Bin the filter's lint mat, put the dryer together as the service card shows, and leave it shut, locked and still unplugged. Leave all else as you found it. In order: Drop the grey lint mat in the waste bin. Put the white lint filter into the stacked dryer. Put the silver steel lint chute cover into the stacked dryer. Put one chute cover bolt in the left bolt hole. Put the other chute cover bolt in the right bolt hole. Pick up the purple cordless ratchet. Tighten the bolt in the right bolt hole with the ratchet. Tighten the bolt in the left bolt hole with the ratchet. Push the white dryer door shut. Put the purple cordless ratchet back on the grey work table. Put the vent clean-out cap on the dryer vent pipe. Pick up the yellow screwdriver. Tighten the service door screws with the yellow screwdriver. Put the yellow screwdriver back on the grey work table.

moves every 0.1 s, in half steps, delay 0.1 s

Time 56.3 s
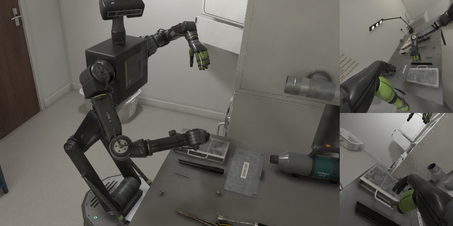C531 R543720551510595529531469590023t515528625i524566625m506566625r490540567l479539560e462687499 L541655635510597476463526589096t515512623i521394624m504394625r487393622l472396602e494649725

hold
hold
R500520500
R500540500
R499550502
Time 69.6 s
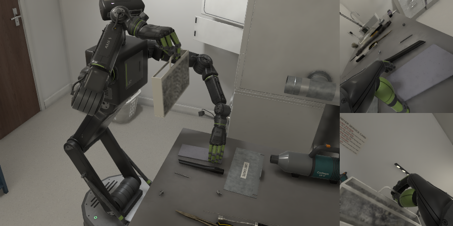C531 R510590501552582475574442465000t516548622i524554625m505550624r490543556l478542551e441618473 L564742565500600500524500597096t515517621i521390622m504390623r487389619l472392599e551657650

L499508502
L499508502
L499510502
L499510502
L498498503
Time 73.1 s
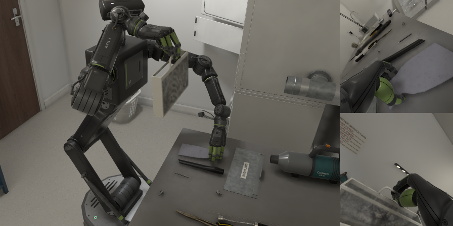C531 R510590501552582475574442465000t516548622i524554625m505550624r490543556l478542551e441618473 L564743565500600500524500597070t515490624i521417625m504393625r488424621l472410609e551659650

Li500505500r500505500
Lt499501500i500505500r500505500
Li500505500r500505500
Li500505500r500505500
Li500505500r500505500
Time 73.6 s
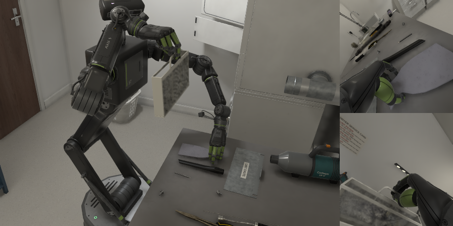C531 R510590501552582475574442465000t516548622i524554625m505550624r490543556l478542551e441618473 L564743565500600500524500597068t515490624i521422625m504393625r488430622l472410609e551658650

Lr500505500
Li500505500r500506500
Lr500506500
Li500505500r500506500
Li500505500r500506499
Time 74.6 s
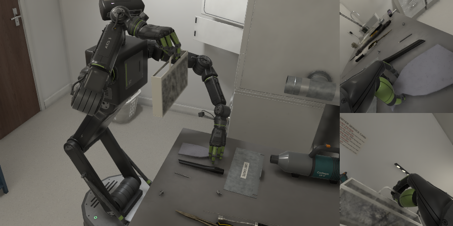C531 R510590501552582475574442465000t516548622i524554625m505550624r490543556l478542551e441618473 L564743565500600500524500597064t515492624i521432626m504393625r487444622l472410609e551658650

Li500507499r500507499
Li500508499r500507499
Li500507499
Li500506500
Li500506500
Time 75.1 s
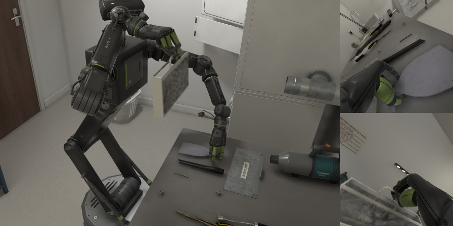C531 R510590501552582475574442465000t516548622i524554625m505550624r490543556l478542551e441618473 L564743565500600500524500597061t515493624i521440626m504393625r487451622l472410609e551658650

Li500506500
L498498503i500508499
Li499508499
Li499508499
Li499507498
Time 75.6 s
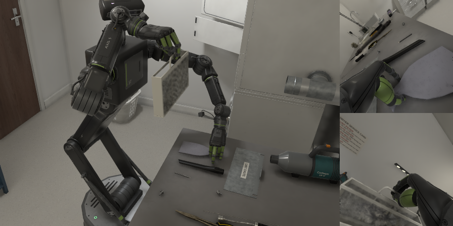C531 R510590501552582475574442465000t516548622i524554625m505550624r490543556l478542551e441618473 L564743565500600500524500597059t515493624i521446626m504393625r487452622l472410609e551658650

Lt500493500i500504498m500501500r500488501
Lt501482499i499508497m500504501r501475500
Lt502471496i499512494m500508501l501501500
Lt502468494i498516493m500510501r501486499
L499500502t502473494i498516493m500509500r500499499l501501500
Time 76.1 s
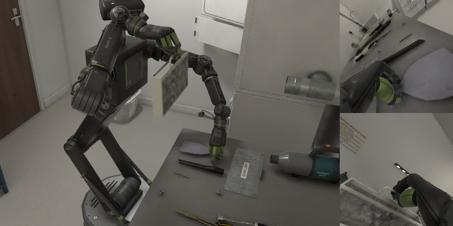C531 R510590501552582475574442465000t516548622i524554625m505550624r490543556l478542551e441618473 L564743565500600500524500597037t516478623i521455623m504399626r488430622l472410609e551658650

Lt501480495i498512495m500508500r500504500l500502501
Lt502480495m500507500r500506500
Lt502479494m500506500r500506500
Lt503478494m500505500r500505500l500499500
L498502503t503478493m500504499r500505500
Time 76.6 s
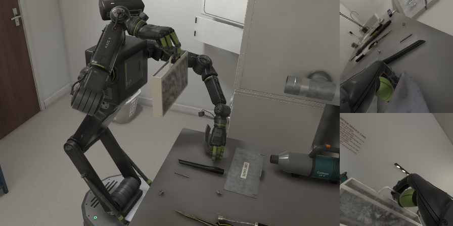C531 R510590501552582475574442465000t516548622i524554625m505550624r490543556l478542551e441618473 L565742565500600500524500597023t514471623i521456624m504410626r488435622l472413610e551658650

L498500503t504478493m500503499
Lt504477492m500503499r500503500
Lr500502500
hold
Lm500501500r500502500
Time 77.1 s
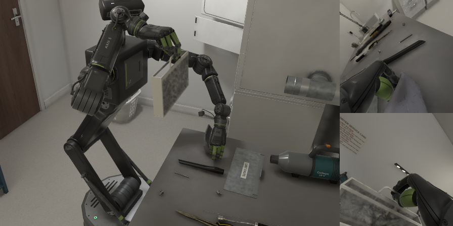C531 R510590501552582475574442465000t516548622i524554625m505550624r490543556l478542551e441618473 L564742565500600500524500597020t514470623i521454624m504415625r488440622l472412610e551658650

L499492502t504477492m500501500
L499480502
L499466502m500501500
L497448501m500501500r500501500
L498432499498502499500t505478492m500502500
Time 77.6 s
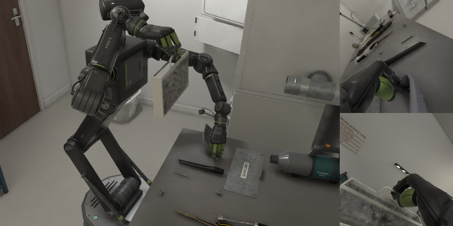C531 R510590501552582475574442465000t516548622i524554625m505550624r490543556l478542551e441618473 L564737565500600500524500597018t513468623i521453624m504416625r488441622l472412610e552653652

L499426502e509454513
L498424503r500501500e508450510
L498424503t506478492
L499426502
L497432501r500501500
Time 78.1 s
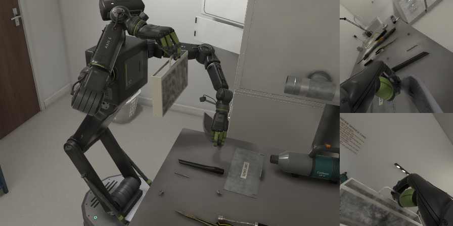C531 R510590501552581475574442465000t516548622i524554625m505550624r490543556l478542551e441618473 L564717565501600499525500597016t511467622i521453624m504418625r488442622l472412610e554641656

L499448502m500501500
L499472502
hold
hold
Lr500501500
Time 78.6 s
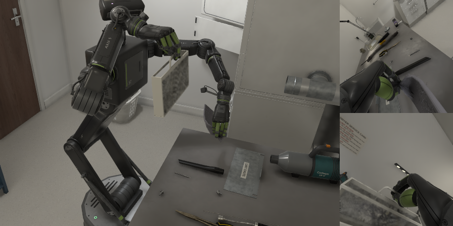C531 R510590501552582475574442465000t516548622i524554625m505550624r490543556l478542551e441618473 L564708565500600500525500597016t511466622i521453624m504419625r488442622l472412610e554638657

hold
hold
hold
L497472515496488500500
L494442527492476497500e493450543
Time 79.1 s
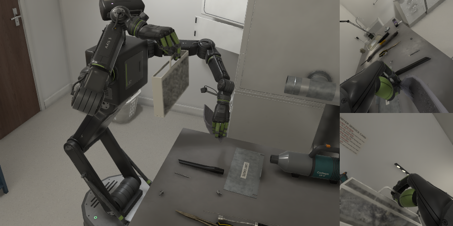C531 R510590501552582475574442465000t516548622i524554625m505550624r490543556l478542551e441618473 L564708565500600499524501597015t511466622i521453624m504419625r488443622l472412610e554636659

L496424536491470496500
L494420539489468498500
L493416541489466498500
L494416539489466498500e471442560
L495418537489466498500e469448556
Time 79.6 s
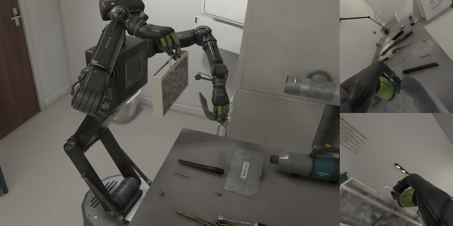C531 R510590501553581475574442465000t516548622i524554625m505550624r490543556l478542551e441618473 L563687574505599491495510599015t511466622i521453624m504419625r488443622l472412610e548620676

L492418538489466498500e466460557
L492418538489466498500e465470554
L492416538489466498500
L492416538491466496500
L492418538491466496500
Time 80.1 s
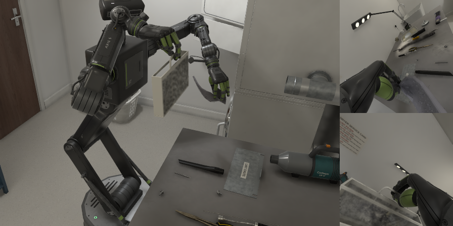C531 R510590501552582475574442465000t516548622i524554625m505550624r490543556l478542551e441618473 L562665584512598483464520591015t511466622i521453624m504419625r488443622l472412610e538612691

L493418536489466498500
L493418536489466498500e469482530
L492418538489466498500e470478521
L492418538489466498500
L493424533492468497500
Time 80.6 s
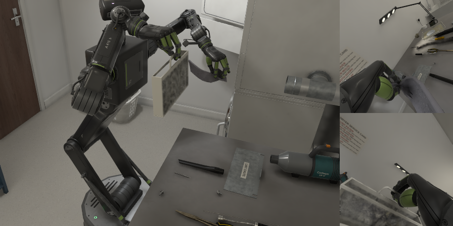C531 R510590501552582475574442465000t516548622i524554625m505550624r490543556l478542551e441618473 L561643594521595479438530572015t510466622i521453624m504419625r488443622l472412610e530608699

L494438527494474498500
L496462517496486500500
L498486506498494499500
hold
hold
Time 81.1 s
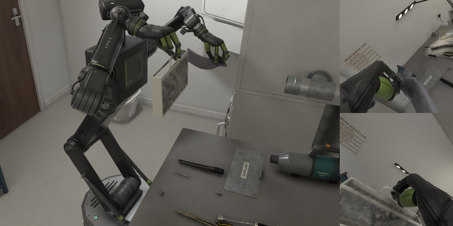C531 R510590501552582475574442465000t516548622i524554625m505550624r490543556l478542551e441618473 L561632599526594478428534560015t510466622i521453624m504419625r488443622l472412610e528606700

Lt507479492
hold
hold
L496498500
hold
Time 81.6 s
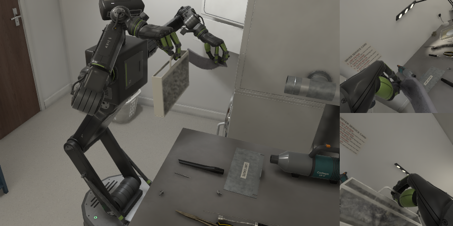C531 R510590501552582475574442465000t516548622i524554625m505550624r490543556l478542551e441618473 L561632598526594478428534560015t510466622i521453624m504419625r488443622l472412610e528606700

hold
hold
hold
hold
B498503500
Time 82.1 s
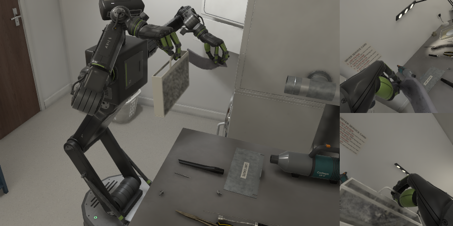C531 R510590501552582475574442465000t516548622i524554625m505550624r490543556l478542551e441618473 L561632598526594478428534560015t510466622i521453624m504419625r488443622l472412610e528606700

B493513499
B486527497
B479539495
L499498523 B475547495
B474549495
